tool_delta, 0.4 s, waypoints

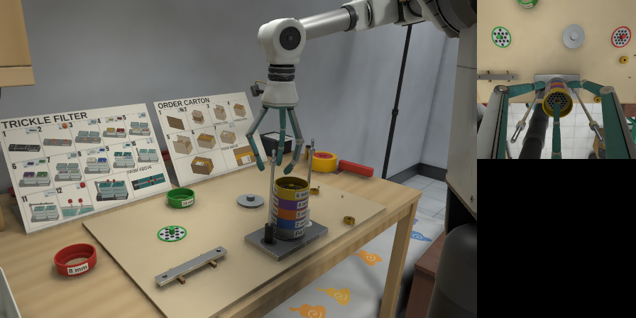R 96 292 783, 0 100 0, 98 0 20, 54, tips 0 -34 199, 28 16 199, -29 17 200. Base. Camera 1301, 1 33 94, 100 -2 0

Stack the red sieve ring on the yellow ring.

R527395519500500500541t500480500i518511500m482510500 B500500500
